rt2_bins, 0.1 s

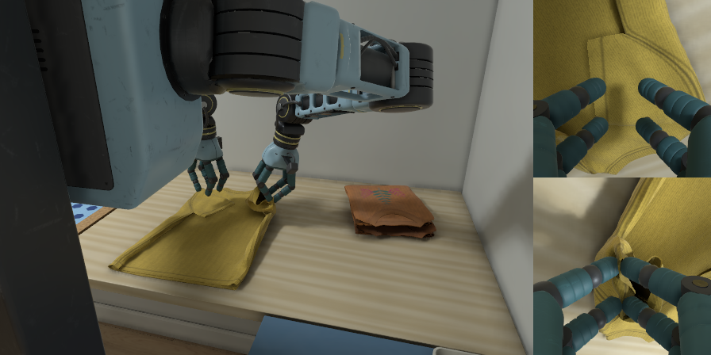R 501 -126 71, 0 28 -96, -51 82 24, 0, tips 19 -9 128, 19 6 127, -19 7 128, -19 -8 128. L 514 42 68, 1 0 -100, 47 88 0, 24, tips 19 20 131, 19 -20 131, -19 -20 131, -19 20 131. Base. Camera -325 -361 465, 89 26 -38, 27 -96 -2

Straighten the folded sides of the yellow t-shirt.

0 129 127 128 130 128 126 255 128 128 128 128 128 128 128 128 128 128 128 128 128 126 127 128 128 128 200 128 128 128 128 128 128 128 128 128 128 128 128 128 128 128
